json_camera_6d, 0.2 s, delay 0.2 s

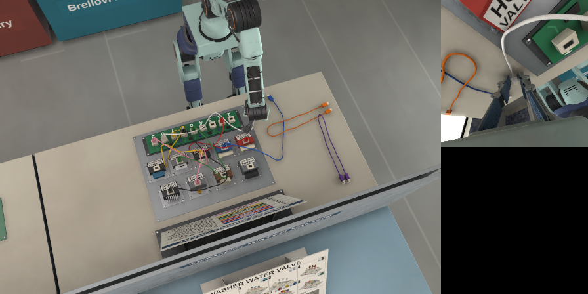R 153 -154 1707, 7 -9 99, -97 -22 5, 24. Base. Camera 1550, 3 -37 -93
{"arm": {"position": [0.153, -0.154, 1.707], "rotation": [-0.215, 0.971, 0.104, -0.974, -0.221, 0.053], "gripper": 0.024}, "base": [0.000, 0.000, 0.000]}

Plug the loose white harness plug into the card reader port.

{"arm": {"position": [0.153, -0.154, 1.707], "rotation": [-0.215, 0.971, 0.103, -0.974, -0.221, 0.053], "gripper": 0.000}, "base": [0.000, 0.000, 0.000]}
